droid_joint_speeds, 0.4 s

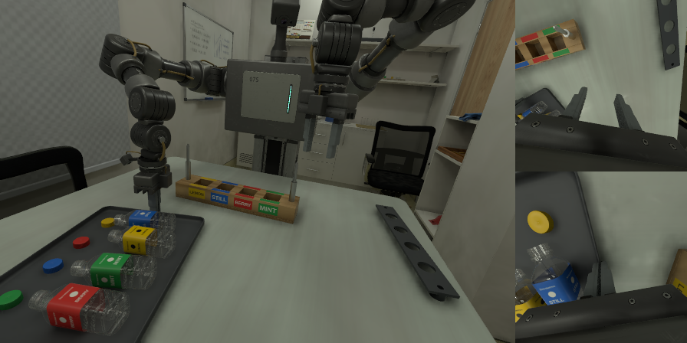R joints 98 20 -121 93 -62 7 59, 543 -188 23, 0 0 -100, -97 -22 1, 3. L joints 129 27 -120 108 -70 30 139, 500 221 253, -1 0 -100, 48 88 0, 50. Torso joints 641. Base. Camera 1042 237 370, -91 -25 -33, -30 95 9

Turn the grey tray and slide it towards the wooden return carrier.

[0.07, -0.05, -0.15, -0.02, 0.13, 0.08, -0.63, 1.00, 0.00, 0.00, 0.00, 0.00, 0.00, 0.00, 0.00, 0.55, -0.002, 0.000, 0.000, 0.000]
